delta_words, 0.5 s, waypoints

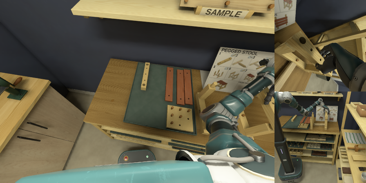R 664 503 234, -4 93 -37, 99 -1 -12, 32, tips 15 27 124, 20 73 125, 4 74 125, -13 69 122, -27 71 109. Base. Head -4 59. Camera 1584, 0 86 51, 100 0 0

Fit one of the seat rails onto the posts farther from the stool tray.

R down 13 close 15t502534486i500477493m500489497r500495499l500500500 B500500500
